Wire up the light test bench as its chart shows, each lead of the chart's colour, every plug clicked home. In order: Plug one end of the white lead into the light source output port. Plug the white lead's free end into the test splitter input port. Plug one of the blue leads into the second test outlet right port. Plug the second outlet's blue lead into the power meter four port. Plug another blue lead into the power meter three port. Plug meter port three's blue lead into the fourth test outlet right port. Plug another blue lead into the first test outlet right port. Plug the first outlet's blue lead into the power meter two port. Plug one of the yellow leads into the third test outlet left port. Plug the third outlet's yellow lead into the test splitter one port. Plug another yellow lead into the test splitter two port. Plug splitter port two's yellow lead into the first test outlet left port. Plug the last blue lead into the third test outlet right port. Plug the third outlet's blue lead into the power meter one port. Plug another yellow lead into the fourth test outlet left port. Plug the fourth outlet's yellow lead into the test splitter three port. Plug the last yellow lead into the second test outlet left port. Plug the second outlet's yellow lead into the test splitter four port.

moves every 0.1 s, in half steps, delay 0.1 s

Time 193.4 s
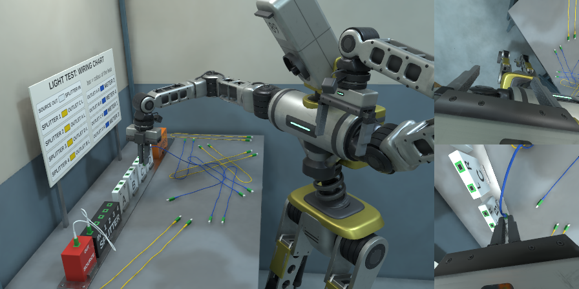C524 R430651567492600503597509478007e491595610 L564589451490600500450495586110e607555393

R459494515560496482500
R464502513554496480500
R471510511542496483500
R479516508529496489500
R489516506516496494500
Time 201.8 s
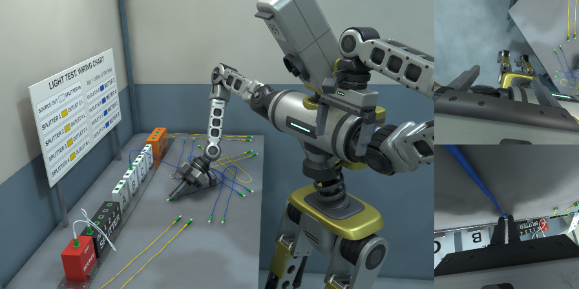C524 R455681554433557453557500418007e505589618 L564589451490600500450495586110e607556393

R499500502
R499488502
R504470502501500498500
R518450508502494490500
R535440515502486481500
R541446526507480475500
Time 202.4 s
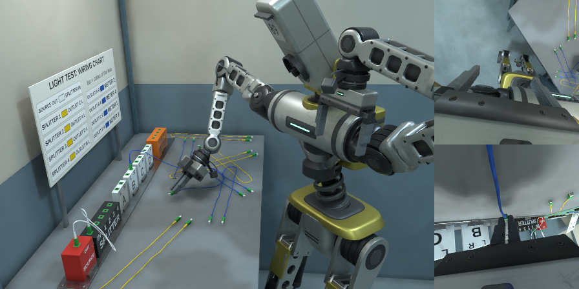C524 R457673556437561452559498420007e509583619 L564589451490600500450495586110e607556393

R539460541513480471500
R533470556517480470500e600486515
R526474566521480472500e588502512
R521474572523478471500e557498505
R515474587528478471500
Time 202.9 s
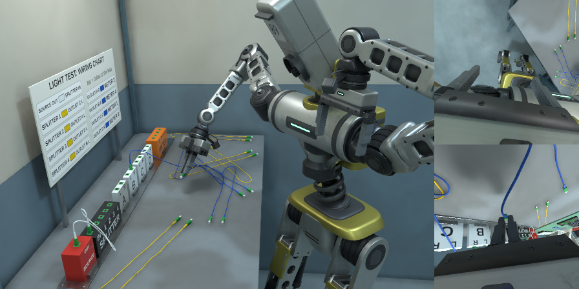C524 R465664567461579452570492429007e533573622 L564589452490600500450495586110e607556393

R505476598530478471500
R499478604531478474500
R488480608533478475500
R480480611534478478500
R474482611533480479500
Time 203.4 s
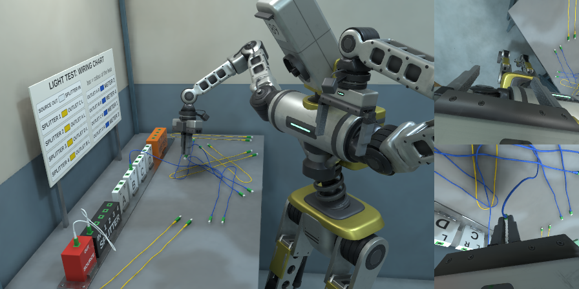C524 R466656596493596474582490444007e533569621 L564589451490600500450495586110e607556393

R469484611534480482500
R464488613535480485500
R459488611534480486500
R455488609533480488500
R453490608535480489500
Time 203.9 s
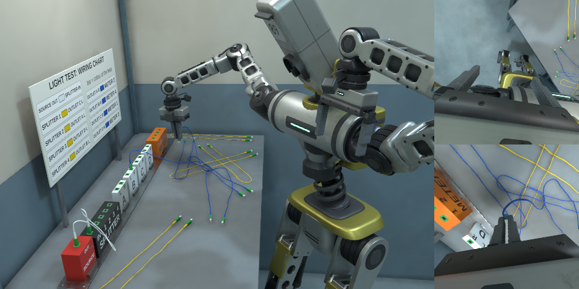C524 R456652626511599505590492457007e519571619 L564589451490600500450495586110e607556393

R447492608534480491500
R443494606535478494500
R440496603537478496500
R440498598537476496500
R442504588534476497500
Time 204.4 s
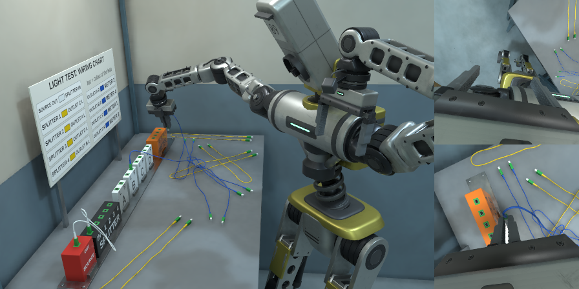C524 R442649654514592537596496473007e504583616 L564589451490600500450495586110e607556393

R446508575530478500500
R456512555523484501500
R467514536514488502500
R479514517508492501500
R489510506
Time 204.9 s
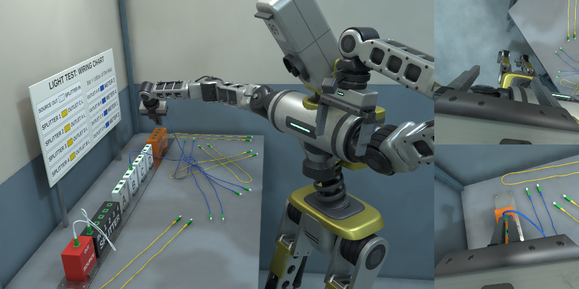C524 R432652670508583555599499486007e493600611 L564589451490600500450495586110e607556393

R495504502
R497502501502500501500
hold
hold
hold
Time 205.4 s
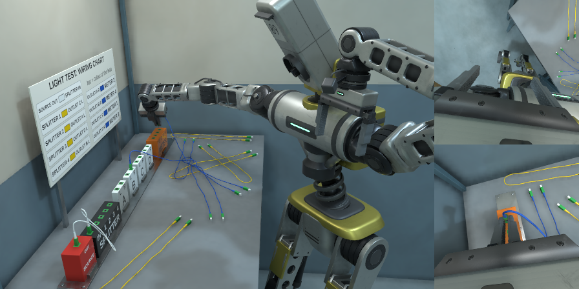C524 R431653670507582557599500487007e492602610 L564589451490600500450495586110e607556393

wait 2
R501502498
R499506497
R501508498
R501510498
R500510500
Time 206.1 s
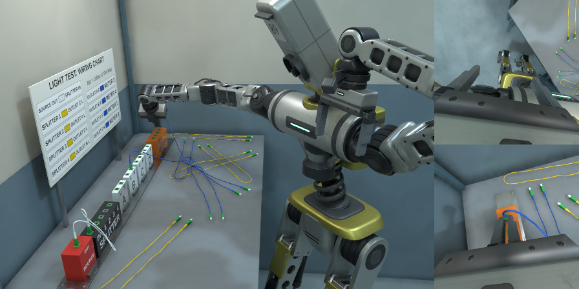C524 R431654670508582557599500487007e492602610 L564589451490600500450495586110e607556393

R500514500
R500520500
R500526500
R500530500
R498532499
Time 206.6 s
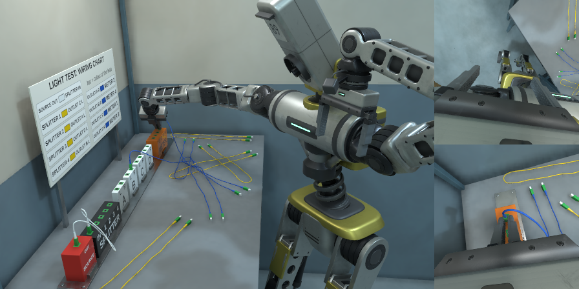C524 R431657670507581558599501487007e492603610 L565590451490599500450495586110e607556393

hold
hold
hold
R500522500
R500514500
R500506500
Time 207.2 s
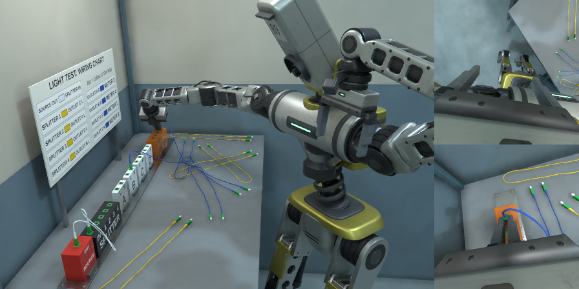C524 R431657670507581558599501487007e492604609 L564590451490599500450495586110e607556393

R500504500
hold
hold
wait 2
R500504500498500499523
hold
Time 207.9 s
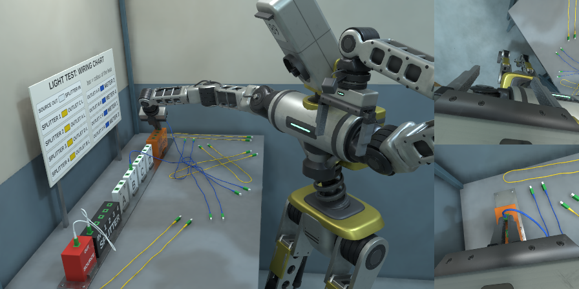C524 R431657670507582557599500487007e492603609 L564589451490600500450495586110e607556393

hold
hold
R501492494
R499482487
R500470480497490497500
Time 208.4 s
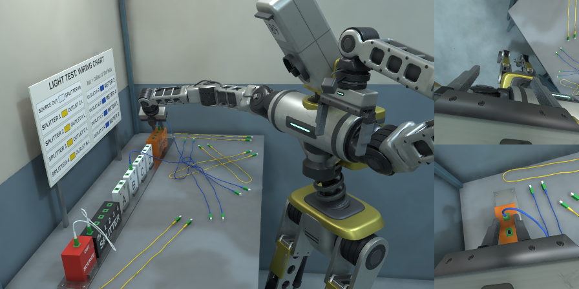C524 R431657669508582557599500487030e492603609 L564589451490600500450495586110e607556393

R505460474490474487500
R514462473485456474500
R518474477482442466500
R522486484482436462500e519466512
R526492485483432458500
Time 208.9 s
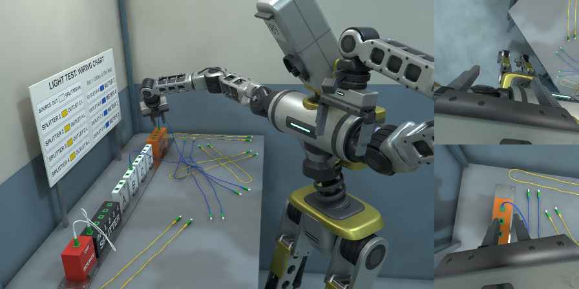C524 R433649663506586550595480524030e498591614 L564589451490600500450495586110e607556393

R528496486486430457500
R536496487491428455500
R542498490495428456500
R549500493495426456500
R555504498496426455500
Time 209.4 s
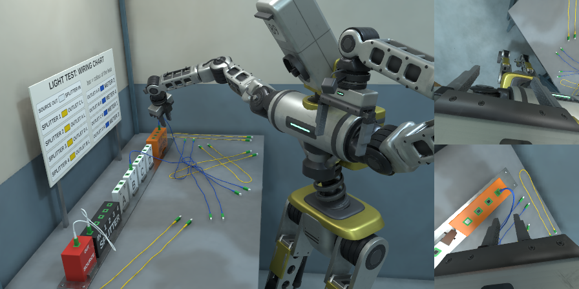C524 R443648660510588547547454576030e504582616 L564589451490600500450495586110e607556393

R560506502498428455500
R561510511498430455500
R563514521496432453500
R559518530497434451500
R555520539499438447500
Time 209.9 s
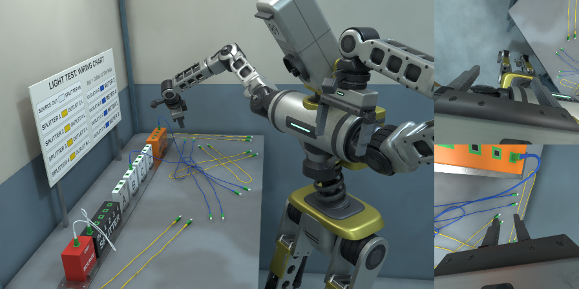C524 R459650663515584552470453583030e512571617 L564589451490600500450495586110e607556393

R547524547502440446500
R540526554506440446500
R528528560512438446500
R518530564516438448500
R505530563517440455500
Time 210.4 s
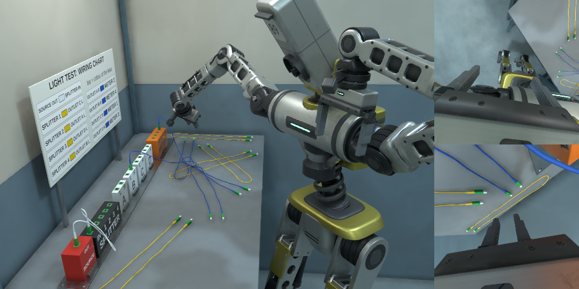C524 R470657677520571567414480547030e510572616 L564589451490600500450495586110e607556393

R494530559519442467500
R489530545517450477500
R486530531510464487500
R488524519504478495500
R493518510
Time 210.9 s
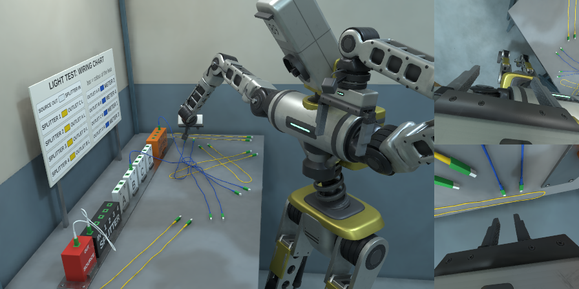C524 R468665689504558581400500504030e505579616 L564589451490600500450495586110e607556393

R498508504502498501500
R500504500
hold
hold
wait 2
R500526500
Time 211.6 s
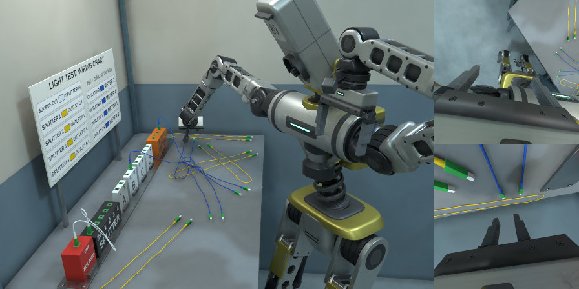C524 R468667690502557582400500502030e504581616 L564589451490600500450495586110e607556393

R499552502500502500492
R499556502
R500540500
R501528498
R500522500
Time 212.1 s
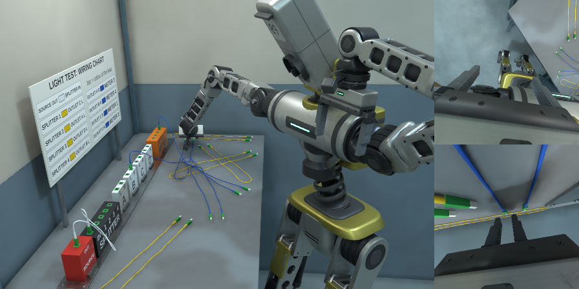C524 R467677690502557582400500503022e501590616 L564589452490600500450495586110e607556393

R500514500
R500508500500500500478
R500502500
hold
hold
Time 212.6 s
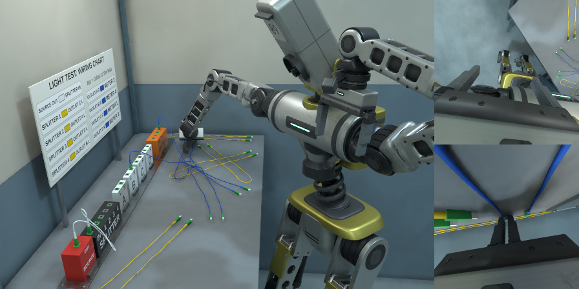C524 R468680690502557582400500503007e500593616 L564589451490600500450495586110e607556393

R498498499
R498486499
R497468501500496500500
R484442506502482496500
R469422511501466492500
R460414511504450486500
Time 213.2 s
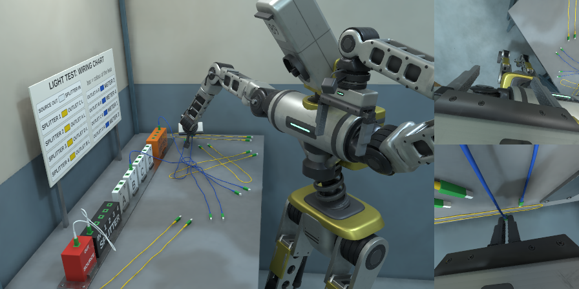C524 R465671691496557582400502494007e502587616 L564589451490600500450495586110e607556393

R456416507506438481500e529432497
R457422499507432475500
R458428491508432471500
R462434481510432467500
R464438473511432464500
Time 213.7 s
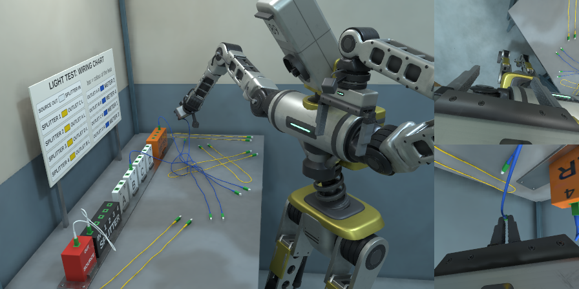C524 R454650691462557573423525441007e509569615 L564589451490600500450495586110e607556393

R466444468516430459500
R465448465517432455500
R464456463519434451500
R465462461520436448500
R465470459522438444500
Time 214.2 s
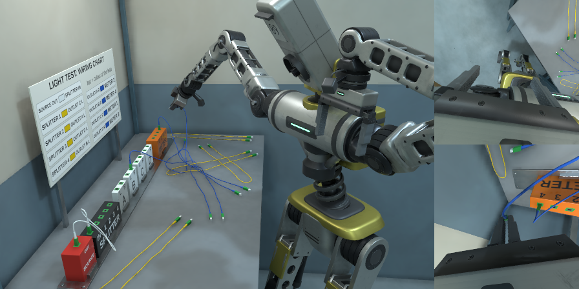C524 R444637681449568553488556418007e511557610 L564589451490600500450495586110e607556393

R465478459523440442500
R465488459521442442500
R465498459522446440500
R467510462523450438500
R468520462523452438500e429526458
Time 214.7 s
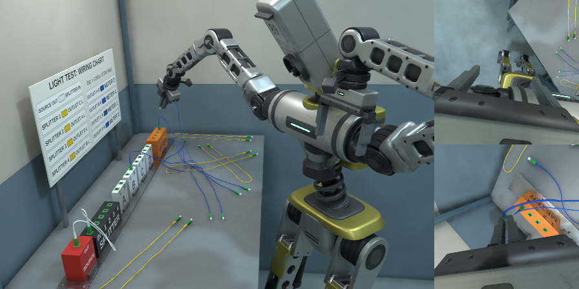C524 R435633670465582545561556444007e500554600 L564589451490600500450495586110e607556393

R473534467521456437500
R480546472520462439500
R490558478518468443500
R497560486514474447500
R501554492510482461500
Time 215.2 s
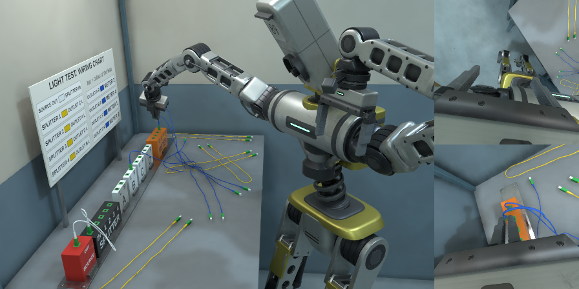C524 R429644662497585553597516481008e481565590 L564589451490600500450495586110e607556393

R503544497507490475500
R502528501503496488500
R502514501
R500506500500500500500
hold
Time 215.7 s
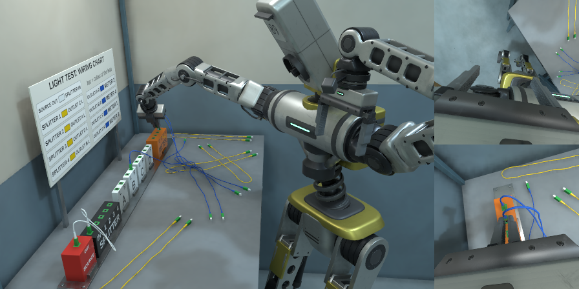C524 R430653662507582557599500487008e476577589 L564589451490600500450495586110e607556393

hold
hold
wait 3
R498506499
R496510498
R496512498
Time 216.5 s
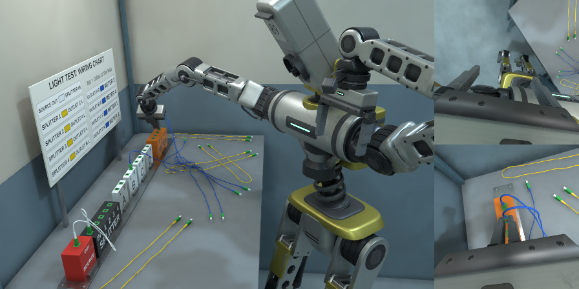C524 R430654662507582557599500487008e476577589 L564589451490600500450495586110e607556393

R498510499
R500510500e504506511
R500514500e505508513
R499520502e505512509
R500526500e501516507
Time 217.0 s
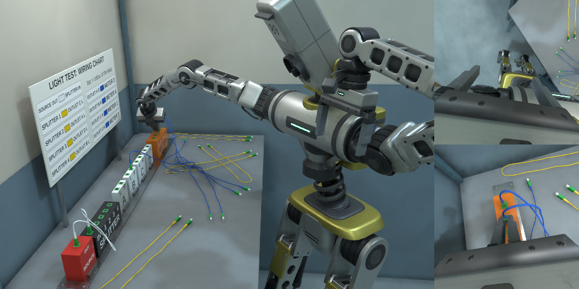C524 R429656662507582557599500487008e476579590 L564589451490600500450495586110e607556393

R500530500e504516511
R502532501
hold
R502524501
hold
R502522501
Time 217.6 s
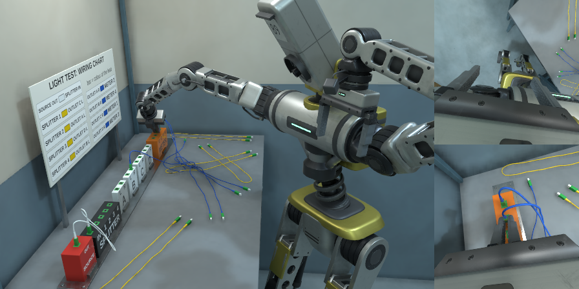C524 R429658662507581559599500487007e476582591 L565590451490599500450495586110e607556393

R502514501
R502504501
hold
hold
hold
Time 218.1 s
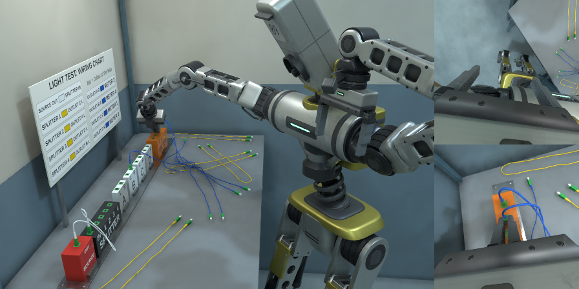C524 R429658662507582557599500487007e477580592 L564589451490600500450495586110e607556393

hold
hold
R500502500498500499523
hold
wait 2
R500494496
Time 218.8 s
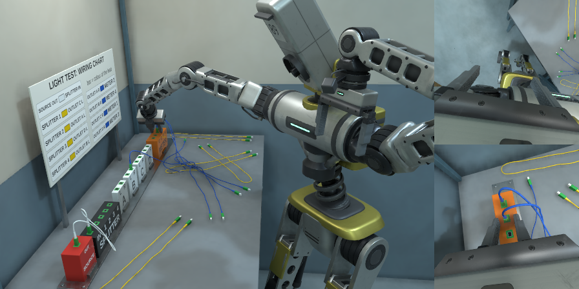C524 R429658662507582557599500487030e477581592 L564589451490600500450495586110e607556393

R497482486
R492466483500502511500
R488450486495510526500
R485450500489518545500
R480462515483526560500
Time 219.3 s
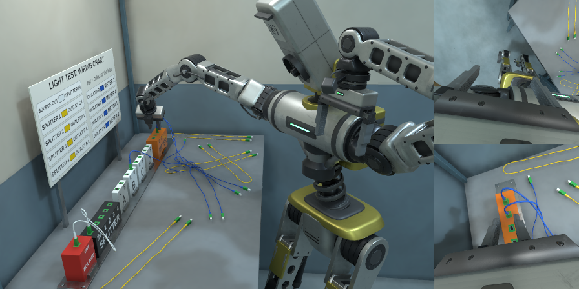C524 R427651659501583555598509484030e479572591 L564589451490600500450495586110e607556393

R480474526481532568500
R480480531481536570500
R483482534480540572500
R487482540481544570500
R493484547481546568500
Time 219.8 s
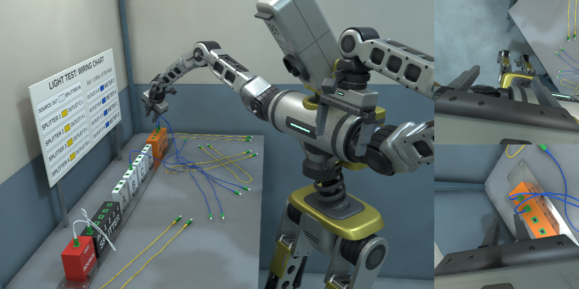C524 R423643665464581547567557452030e491564600 L564589451490600500450495586110e607556393

R499486552481548568500
R508488556482552566500
R518492558483556565500
R527500559485558561500
R535506559484560558500
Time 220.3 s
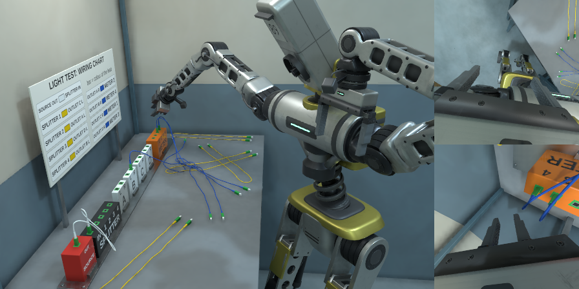C524 R423640678444562555503568427030e496566606 L564589451490600500450495586110e607556393

R544514554483562554500
R552520546483562549500
R557530535482562542500
R559538525481562538500e475528492
R561546515483560534500e481528494
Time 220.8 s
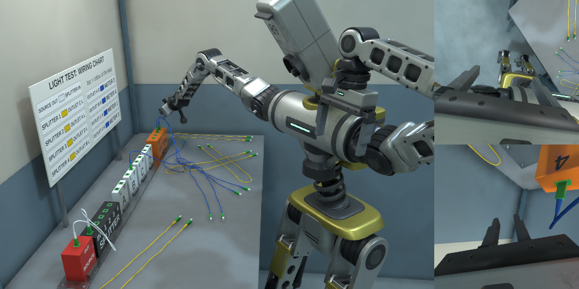C524 R436644693457545578428536440030e491573605 L564589451490600500450495586110e607556393

R563552505482560531500
R560556493480558526500
R555560483480554522500
R546560479482546516500
R533550479487534510500
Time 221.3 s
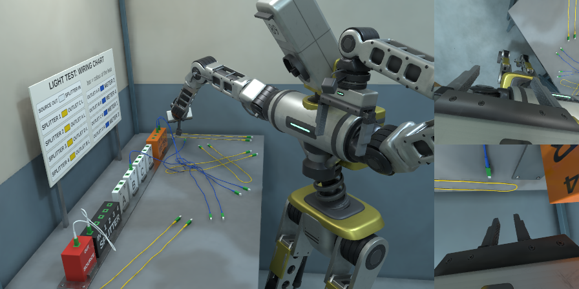C524 R452658693489552585401506484030e488580604 L564589451490600500450495586110e607556393

R519534486491522505500
R509520493
R503510497499504502500
hold
hold
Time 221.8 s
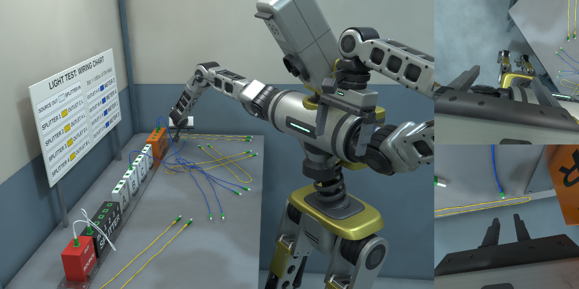C524 R457667690502557582400500502030e490584607 L564589451490600500450495586110e607556393

hold
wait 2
R497528501498500499500
R495554502498502499492
R500556504
R499538502
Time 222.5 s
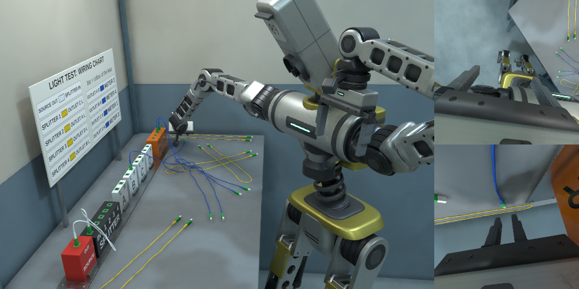C524 R456674690503558581400500504022e492590610 L564589451490600500450495586110e607556393

R498526499
R500522500
R500516500
R500510500500500500478
hold
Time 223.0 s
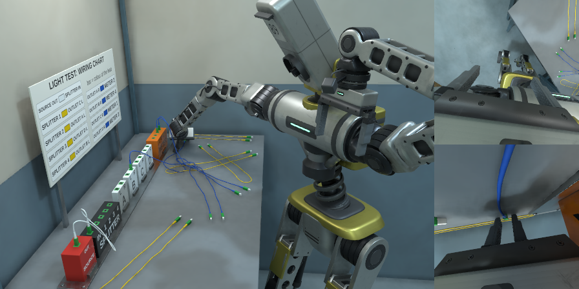C524 R456680690503558582400500504022e498600614 L564589452490600500450495586110e607556393

hold
hold
R500500500
R500490500
R501474498501502503500
R508448492506516511500
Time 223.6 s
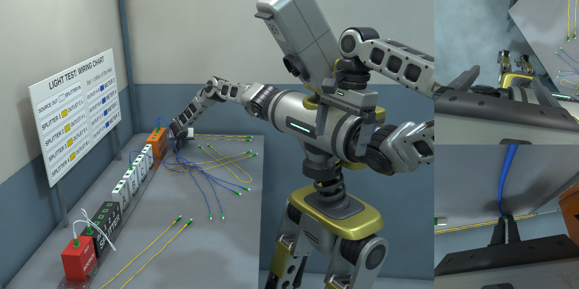C524 R456680690503558582400500503007e498599614 L564589452490600500450495586110e607556393

R515426485511534520500
R522416475518548529500
R526420465525558539500e470442463
R525426458528560547500e476450466
R520432454530558552500e482456471
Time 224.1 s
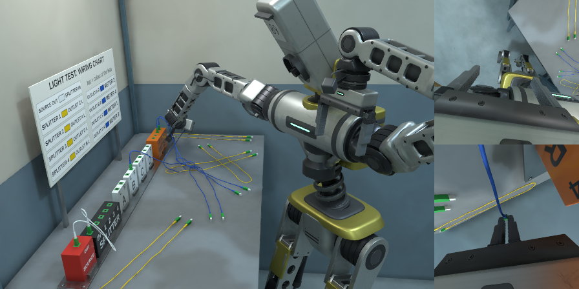C524 R461662685518549585409476533007e488583606 L564589451490600500450495586110e607556393

R513436449531554555500e487460475
R506444446532552557500e488464473
R497452442532550562500
R491460440530548566500
R483468438527544568500
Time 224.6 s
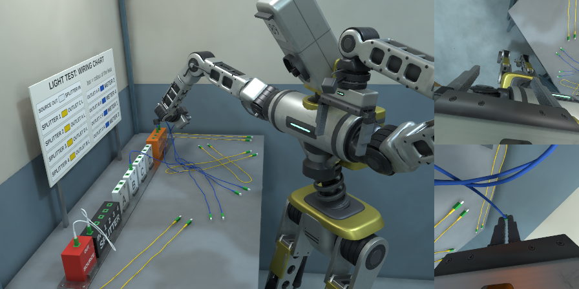C524 R463646672537540584458427553007e484572598 L564589451490600500450495586110e607556393

R474476439526542570500
R466486437523542573500e492482479
R460496437518540573500e492484479
R453504436514538574500e494488484
R449510437512538573500
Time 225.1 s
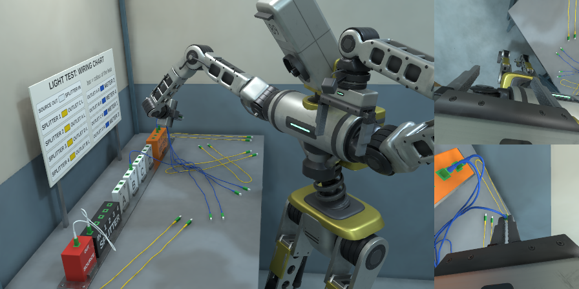C524 R456640655540548578533413536007e483565592 L564589451490600500450495586110e607556393

R443514436506536572500
R439520434501536572500
R436522435498536571500e495496491
R434524436495536567500e494498489
R433526438490534563500e494502493
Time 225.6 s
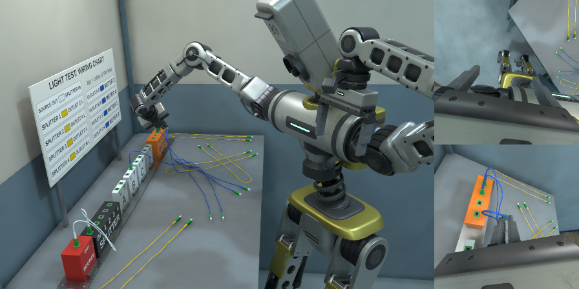C524 R441645637527567569588454511007e482564590 L564589451490600500450495586110e607556393

R438526443487530555500e495504496
R450524454488522543500
R463522469492516529500
R479516484495508517500
R492512494499504508500
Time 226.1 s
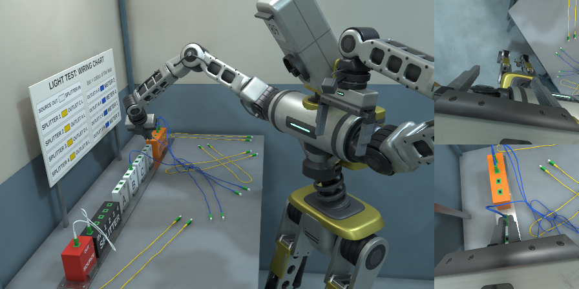C524 R426651624509581557599497489007e480565588 L564589451490600500450495586110e607556393

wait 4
R500500500
hold
hold
R498506499
R496512498
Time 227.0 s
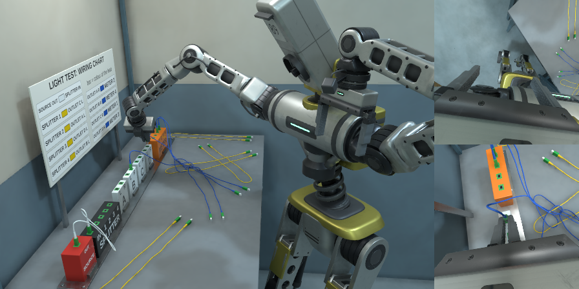C524 R425653623507582557599500488007e480566588 L564589451490600500450495586110e607556393

R498514499
R500510500
R500510500
R500514500
R500520500
